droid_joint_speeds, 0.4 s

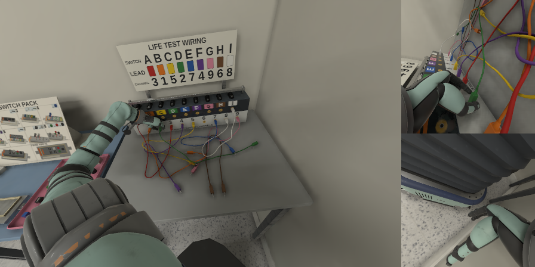R joints -16 13 -17 53 35 -22 -63, 57 -299 383, -21 -43 -88, 50 72 -47, 81, tips 13 -10 103, 18 89 104, 3 90 105. L joints -13 61 38 90 116 -83 -56, 375 608 897, 32 28 -91, -66 75 0, 13, tips 14 -22 104, 13 -57 106, 5 -37 55. Torso joints 218. Base. Head 41 37. Camera 137 59 1346, 51 52 -68, 65 -76 -10

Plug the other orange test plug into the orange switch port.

[0.02, 0.00, -0.02, -0.04, 0.02, 0.02, -0.02, 0.00, 0.000, 0.000, 0.000, 0.000, 0.000, 0.000, 0.000, 0.000, 0.000, -0.12, 0.01, 0.13, 0.20, 0.00, -0.03, 0.21, 0.83, 0.000, 0.000, 0.000, 0.000, 0.003, 0.000, 0.000, 0.001, 0.006, 0.004, 0.000, 0.000, 0.000, 0.00, 0.00]
